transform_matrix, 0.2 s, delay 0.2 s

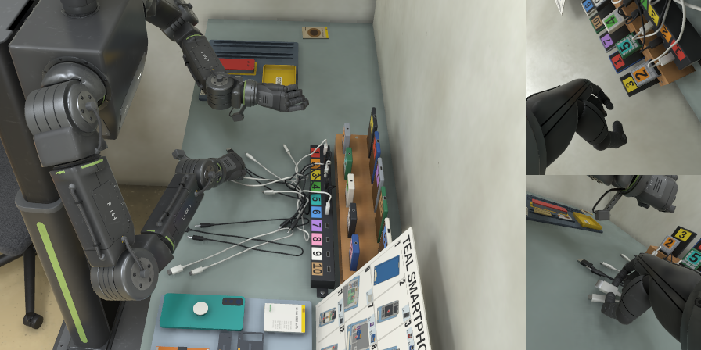R 296 80 25, -9 40 -91, 71 67 22, 3, tips 15 27 90, 15 50 92, 6 36 54, -8 34 50, -18 33 45. L 465 223 165, 78 60 -15, -62 77 -17, 13, tips 14 -22 90, 14 -57 91, 5 -36 62, -8 -34 56, -18 -33 50. Base. Camera 492 -991 1109, -7 70 -71, 99 11 0
right matrix: -0.701 0.707 -0.092 0.296 0.624 0.672 0.399 0.080 0.344 0.222 -0.912 0.025; gripper: 0.003; thumb: 0.015 0.027 0.090; index: 0.015 0.050 0.092; middle: 0.006 0.036 0.054; ring: -0.008 0.034 0.050; little: -0.018 0.033 0.045
left matrix: -0.006 -0.619 0.785 0.465 -0.227 0.765 0.602 0.223 -0.974 -0.175 -0.146 0.165; gripper: 0.013; thumb: 0.014 -0.022 0.090; index: 0.014 -0.057 0.091; middle: 0.005 -0.036 0.062; ring: -0.008 -0.034 0.056; little: -0.018 -0.033 0.050
base: 0.000 0.000 0.000

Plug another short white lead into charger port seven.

right matrix: -0.819 0.555 -0.141 0.318 0.531 0.829 0.177 0.039 0.216 0.070 -0.974 0.062; gripper: 0.000; thumb: 0.016 0.033 0.088; index: 0.016 0.045 0.089; middle: 0.006 0.037 0.053; ring: -0.008 0.035 0.047; little: -0.017 0.034 0.044
left matrix: -0.006 -0.620 0.785 0.465 -0.227 0.765 0.602 0.223 -0.974 -0.174 -0.145 0.165; thumb: 0.014 -0.021 0.090; index: 0.015 -0.058 0.091; middle: 0.005 -0.037 0.062; ring: -0.009 -0.034 0.056; little: -0.017 -0.033 0.050
